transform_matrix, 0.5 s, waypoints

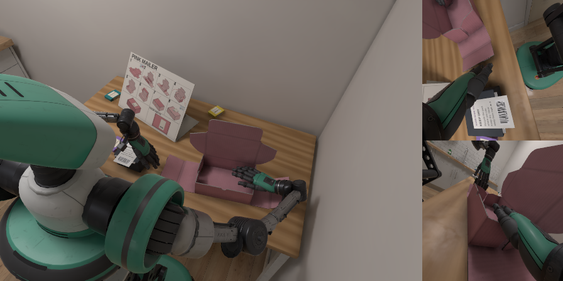R 434 -369 11, -4 43 -90, 25 88 41, 29, tips 55 104 74, 27 144 97, 4 153 102, -17 145 97, -40 123 85. L 336 116 83, -18 48 -86, -31 80 51, 29, tips 55 -104 74, 27 -143 97, 4 -153 102, -17 -145 97, -40 -123 85. Base. Camera -160 -376 937, 64 20 -74, 37 -93 6
right matrix: -0.967 0.253 -0.041 0.434 0.211 0.876 0.433 -0.369 0.146 0.410 -0.900 0.011; gripper: 0.029; thumb: 0.055 0.104 0.074; index: 0.027 0.144 0.097; middle: 0.004 0.153 0.102; ring: -0.017 0.145 0.097; little: -0.040 0.123 0.085
left matrix: -0.932 -0.314 -0.182 0.336 -0.363 0.800 0.478 0.116 -0.005 0.512 -0.859 0.083; gripper: 0.029; thumb: 0.055 -0.104 0.074; index: 0.027 -0.143 0.097; middle: 0.004 -0.153 0.102; ring: -0.017 -0.145 0.097; little: -0.040 -0.123 0.085
base: 0.000 0.000 0.000

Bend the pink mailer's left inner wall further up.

right matrix: -0.963 0.263 -0.063 0.431 0.210 0.875 0.437 -0.368 0.170 0.407 -0.897 -0.001; thumb: 0.053 0.104 0.074; index: 0.027 0.143 0.097; little: -0.040 0.120 0.088
left matrix: -0.931 -0.334 -0.148 0.341 -0.365 0.848 0.383 0.095 -0.002 0.411 -0.912 0.040; gripper: 0.030; ring: -0.017 -0.145 0.098
